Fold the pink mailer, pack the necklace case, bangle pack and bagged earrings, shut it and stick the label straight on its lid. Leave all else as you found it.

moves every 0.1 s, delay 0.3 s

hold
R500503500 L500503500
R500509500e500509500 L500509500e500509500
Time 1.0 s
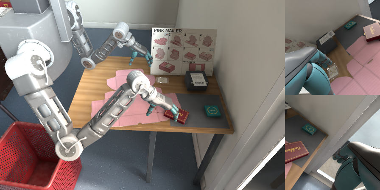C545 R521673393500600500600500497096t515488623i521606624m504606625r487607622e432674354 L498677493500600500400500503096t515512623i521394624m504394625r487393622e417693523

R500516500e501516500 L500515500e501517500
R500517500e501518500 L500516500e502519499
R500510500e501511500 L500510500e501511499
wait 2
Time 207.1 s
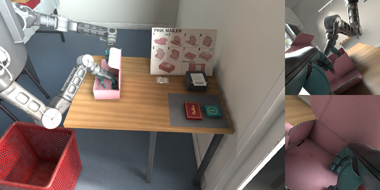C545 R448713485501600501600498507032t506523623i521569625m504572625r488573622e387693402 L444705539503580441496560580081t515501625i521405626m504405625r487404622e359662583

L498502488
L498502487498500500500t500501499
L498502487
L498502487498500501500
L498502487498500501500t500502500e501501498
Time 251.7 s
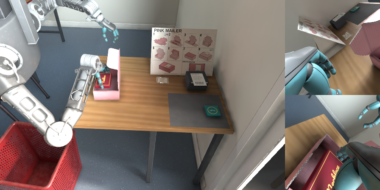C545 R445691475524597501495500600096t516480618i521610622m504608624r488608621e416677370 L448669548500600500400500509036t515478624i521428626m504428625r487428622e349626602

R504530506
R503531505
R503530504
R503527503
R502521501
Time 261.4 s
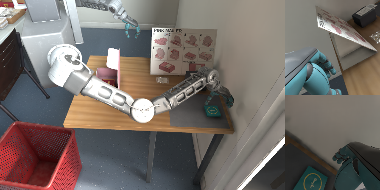C545 R599697433500600500600500502096t515491623i521603625m504603625r488604622e497660386 L483669563500600500400500491036t515478624i521428626m504428625r487428622e376626598

hold
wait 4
R499500499
hold
hold
hold
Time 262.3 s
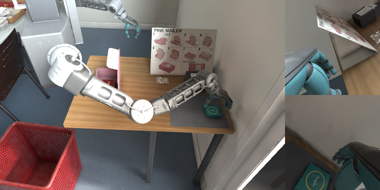C545 R599699433500600500600500502096t515491623i521603625m504603625r488604622e497661386 L483669563500600500400500491036t515478624i521428626m504428625r487428622e376626598

R500509508
R500519514
R499524516
R499523512500501500500
R500521506
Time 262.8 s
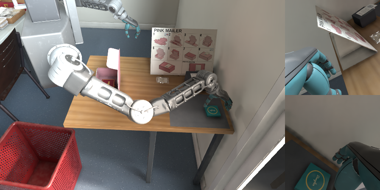C545 R599701434500600500600500502096t515491623i521603625m504603625r488604622e497662388 L483669563500600500400500491036t515478624i521428626m504428625r487428622e376626598

R500520502
R500516499
R500512500
R500507500
hold
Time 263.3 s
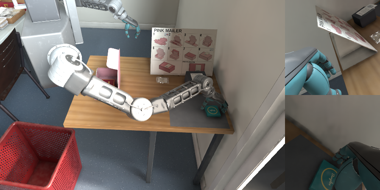C545 R599711438500600500600500501096t515491623i521603625m504603625r488604622e496664392 L483669563500600500400500491036t515478624i521428626m504428625r487428622e376626598

hold
Rm500502500
hold
Rm500502501
Rt500508501i500492501m500494501r500495500
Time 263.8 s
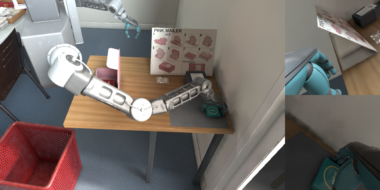C545 R599714438501600500600499501096t515491623i521603625m504602625r488604622e495665392 L483669563500600500400500491036t515478624i521428626m504428625r487428622e376626598

hold
Rm500495500
Rt500505500i500495500m500495500r500495500
Rt500505500i500495500m500494500
Rt500505500m500499501r500495500
Rt500506500i500495500r500495500
Rt500506500i500495500r500495500
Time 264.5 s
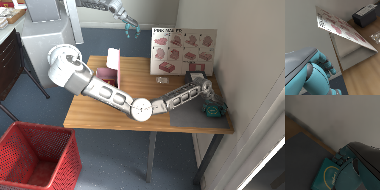C545 R599714438501600500600499501084t515498624i521595626m504600625r488598622e495665392 L484669563500600500400500491036t515478624i521428626m504428625r487428622e376626598

Rt500506500i500495500r500495500
Ri500498500m500498500
Rt501513500i500495500m500495500
Rt501520500i500491500m500493500
hold
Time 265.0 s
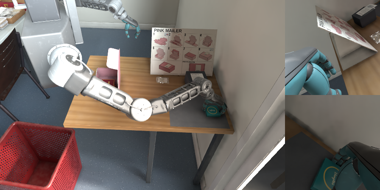C545 R599714438501600500600499501076t515502624i521589625m504599625r488590622e495665392 L483669563500600500400500491036t515478624i521428626m504428625r487428622e376626598

Rt501520499i500488500m500493500r500497500
Rm501496500
Rt500520499i499487500
hold
R499500500
R500493500500500500500
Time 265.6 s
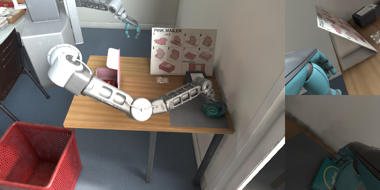C545 R599714438500600500600500501070t515505624i521589625m504592625r488591622e495665392 L483669563500600500400500491036t515478624i521428626m504428625r487428622e376626598

R500482500
R501468500
R501459500
R501454500
R500462500e507486495
R500480500t500519499i500487500m500498500
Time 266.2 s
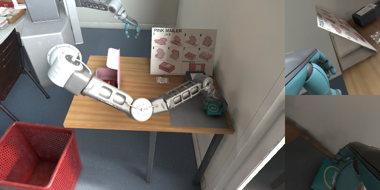C545 R599707438500600500600500501070t515505624i521589625m504592625r488591622e496663391 L483669563500600500400500491036t515478624i521428626m504428625r487428622e376626598

hold
hold
hold
B497501499
B490504497
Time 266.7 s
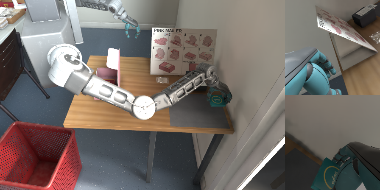C545 R599693438500600500600500501070t515505624i521589625m504591625r488591622e499658389 L483669563500600500400500491036t515478624i521428626m504428625r487428622e376626598

R499500500 B479508494
B467511492
B456515489
B448518486
B442519484
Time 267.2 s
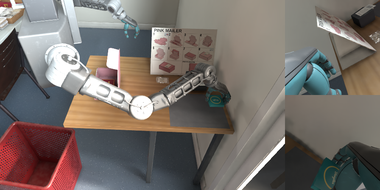C545 R596692437500600500600500500070t515505624i521589625m504591625r488591622e494658389 L481669563500600500400500492036t515478624i521428626m504428625r487428622e373626598

B437520483
B436520483
B437518484
B441516485
B447514486
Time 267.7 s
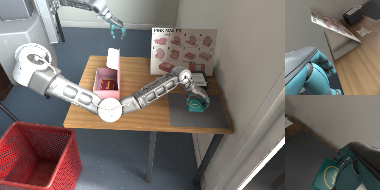C545 R561692426500600500600500494070t515505624i521589625m504591625r488591622e453658384 L454669559500600500400500497036t515478624i521428626m504428625r487428622e346626601

B455511488
B465508491
B477506494
B489503497
hold
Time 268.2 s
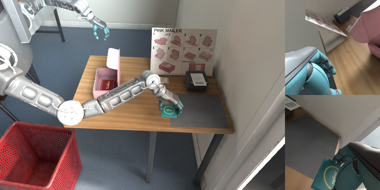C545 R532693418500600500599500490070t515505624i521589625m504591625r488591622e427658381 L430669555500600500400500502036t515478624i521428626m504428625r487428622e328626602

hold
hold
hold
hold
hold
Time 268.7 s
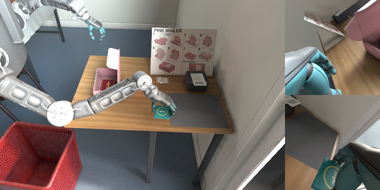C545 R526692416500600500599500489070t515505624i521589625m504591625r488591622e419658380 L426669554500600500400500503036t515478624i521428626m504428625r487428622e323626602

hold
R478499503500499500500
R455498507500497500500
R443499507500497500500
R443497508500497500500
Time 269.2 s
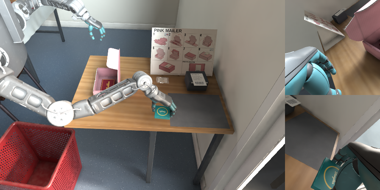C545 R525692416500600500599500489070t515505624i521589625m504591625r488591622e418660378 L426669554500600500400500503036t515478624i521428626m504428625r487428622e323626602

R445496509500497501500
R445497509500496501500e475509473
R444498507500496501500e476506474
R444498507500497501500e476505477
R444497508500497501500
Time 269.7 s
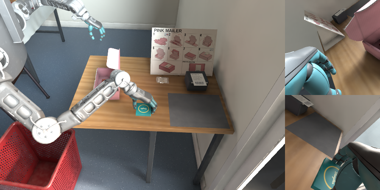C545 R499691420501600500600499494070t515505624i521589625m504591625r488591622e406668365 L426669554500600500400500503036t515478624i521428626m504428625r487428622e323626602

R445497509500497501500
R445497509500496501500
R444497508500496501500
R444497508500497501500
R448498507500497501500
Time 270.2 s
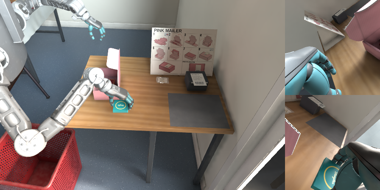C545 R467690424501600500600499501070t515505624i521589625m504591625r488591622e392671351 L426669554500600500400500503036t515478624i521428626m504428625r487428622e323626602

R467499505
R487499502
hold
hold
hold
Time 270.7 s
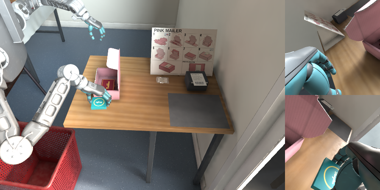C545 R444688426501600500600499506070t515505624i521589625m504591625r488591622e384672346 L425669554500600500400500503036t515478624i521428626m504428625r487428622e323626602

hold
R501501500
hold
hold
hold
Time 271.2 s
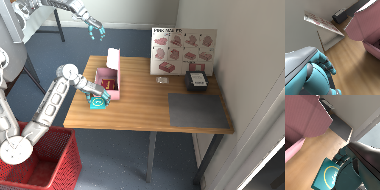C545 R444688426500600500600500506070t515505624i521589625m504591625r488591622e385672346 L426669554500600500400500503036t515478624i521428626m504428625r487428622e323626602

R501500519e513507516
R501501538
R502501550
R502502550
R501502547
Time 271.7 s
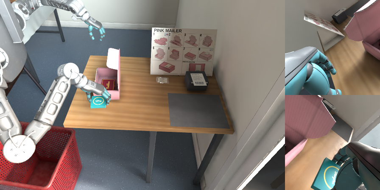C545 R444689431500600500600500506070t515505624i521589625m504591625r488591622e386673348 L426670554500600500400500503036t515478624i521428626m504428625r487428622e323626602

R501501546
R501501548
R501501548e517502543
R501502547m499499500r501496500
R502502545
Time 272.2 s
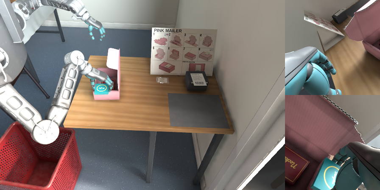C545 R445690459500600500600500506070t515505624i521589625m504591625r488591622e399681378 L426669554500600500400500503036t515478624i521428626m504428625r487428622e323626602

R502506541
R502512534
R503521522
R504528511
R505530505
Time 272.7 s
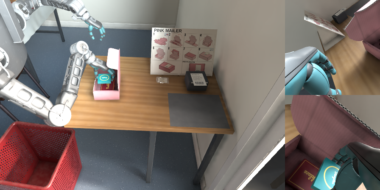C545 R445692480500600499600500506070t515505624i521589625m504591625r488591622e404681395 L426669554500600500400500503036t515478624i521428626m504428625r487428622e323626602

R504528504e496504497
R503522503e497502496
R501516501
R500508500
hold
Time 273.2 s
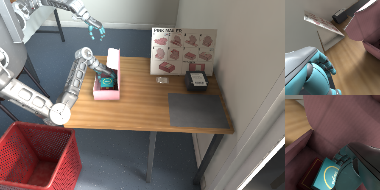C545 R447706485500600500600500506070t515505624i521589625m504591625r488591622e401683398 L426669554500600500400500503036t515478624i521428626m504428625r487428622e323626602

R500501500
hold
Rt501514500i500490500r500497500
Rt500505500i500497500r500499500
Rt500499500i500501500m500501500r500501500
Rt500497500i500503500m500504500r500503500
Rt500495500i500505500m500506500r500505500
Rt500494500i500505500m500504500r500505500
Ri500503500m501500500r500502500
Rt500498500m500498500
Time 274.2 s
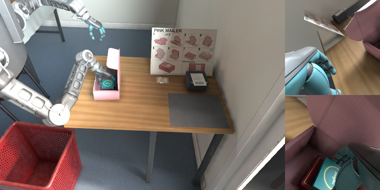C545 R447708485500600500600500506075t515503624i521592625m504594625r488593621e401684398 L426669554500600500400500503036t515478624i521428626m504428625r487428622e323626602

Rt500501500i500499500
hold
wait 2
R499488499 L499492486500497500500t500506500i500494499m500494500r500494500
R497475497 L498484472500495500500t500518501i500482500m500483501r500483500
R496464493 L498480465500494500500t500527500i500474500m500477501r501479501
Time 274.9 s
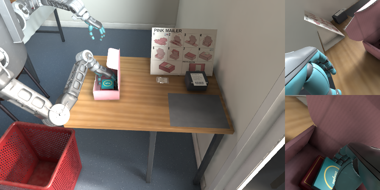C545 R447709485500600500600500506081t515499624i521595625m504595625r488596621e401684398 L426669554500600500400500503036t515478624i521428626m504428625r487428622e323626602

R495462488 L499482468501494501500t501521500m500479500r500480500
R495469478 L499489479t500513499i500489499m500487499r500486499
R496480466e501497473
R497490455e496498460 L499500499
R498495449
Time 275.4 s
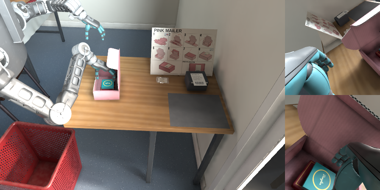C545 R445694482500600500600500506081t515499624i521595625m504595625r488596621e403682398 L425662541499600500400499494087t515504625i521402626m504403626r488404622e335638600

R498498446
R499498446
R499499446
R499498446
R500496446500499500500e476481447
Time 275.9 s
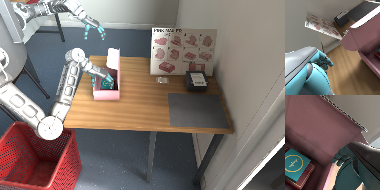C545 R444689457500600500600499506081t515499624i521595625m504595625r488596621e400681378 L425661540499600500400499494092t514507624i521400625m504400625r487399621e338640599

R502494447500497500500e475475447
R505488450500494501500e477469450
R507481454500491501500
R511473457500487500500
R513469459500485500500
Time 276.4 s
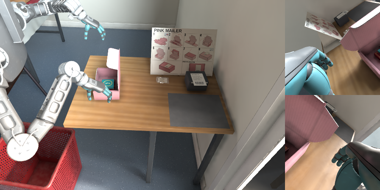C545 R445687426500600500599500510081t515499624i521595625m504595625r488596621e386670345 L425661540499600500400499494092t514507624i521400625m504400625r487399621e338640599

R514466459500484500500
R514468462500485500500
R509479477500490500500
R503493492
hold
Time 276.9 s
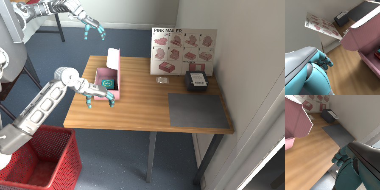C545 R452672407500600500594500533081t515499624i521595625m504595625r488596621e378652329 L425661540499600500400499494092t514507624i521400625m504400625r487399621e338640599

hold
hold
hold
L501500500
L503500501
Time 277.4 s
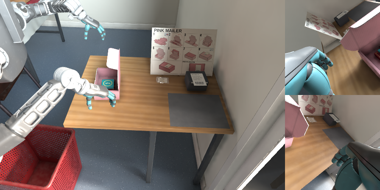C545 R453669403500600500592500539081t515499624i521595625m504595625r488596621e375645325 L425661540499600500400499494092t514507624i521400625m504400625r487399621e338640599

hold
L502499500
hold
L500500500
hold
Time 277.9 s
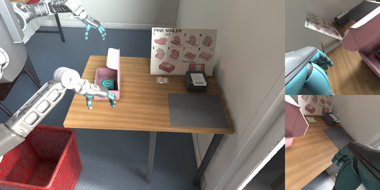C545 R453669403500600500592500539081t515499624i521595625m504595625r488596621e375645325 L426661540499600500400499494092t514507624i521400625m504400625r487399621e339641599

B504499498
B513497494
B525495489
B537492483
B547490478
B556490474
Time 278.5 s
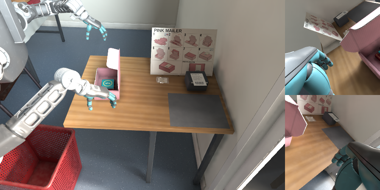C545 R457669401500600500593500537081t515499624i521595625m504595625r488596621e378645325 L431662538499600500400499496092t514507624i521400625m504400625r487399621e346641599

B562490471
B565489470
B566491469
B565494470
B561495472
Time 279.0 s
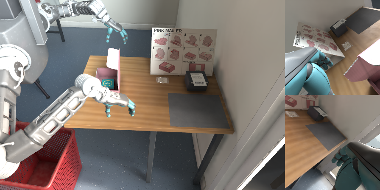C545 R478669390500600500596500529081t515499624i521595625m504595625r488596621e391645321 L465661529499600500400499504092t514507624i521400625m504400625r487399621e379641597

B554496475
B544498479
B533499484
B521500490
hold
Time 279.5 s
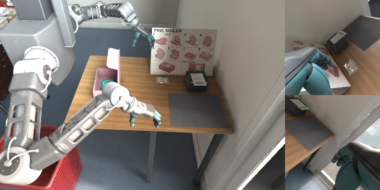C545 R505669376500600500598500519081t515499624i521595625m504595625r488596621e412645317 L506661516499600500401499515092t514507624i521400625m504400625r487399621e433641591

hold
hold
R499500500
hold
hold
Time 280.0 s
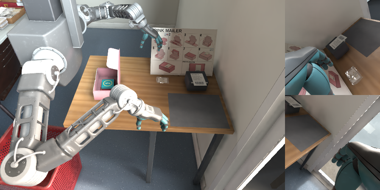C545 R507669374500600500599500517081t515499624i521595625m504595625r488596621e414645316 L511661514499600500401499517092t514507624i521400625m504400625r487399621e440641591

hold
hold
hold
L514518496500498500500
L528535492500496500500
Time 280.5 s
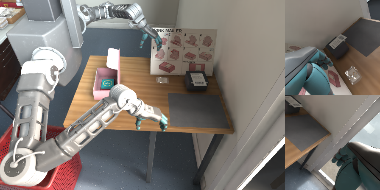C545 R508669374500600500599500517081t515499624i521595625m504595625r488596621e414645316 L512661514499600500401499517092t514507624i521400625m504400625r487399621e440641591

L535544488500495500500
L535544488500495500500
L532545490500496500500
L528545492500496500500
L518546495
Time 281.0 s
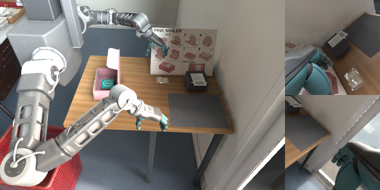C545 R508669374500600500599500517081t515499624i521595625m504595625r488596621e414645316 L525677510498600500401498510092t514507624i521400625m504400625r487399621e447652583

L508544497
L502529500
L500511501
hold
hold
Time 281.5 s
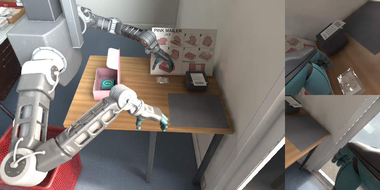C545 R508669374500600500599500517081t515499624i521595625m504595625r488596621e414645316 L533699508498600500400498507092t514507624i521400625m504400625r487399621e448661577

hold
L500500500
hold
hold
L500499500
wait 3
L502509493
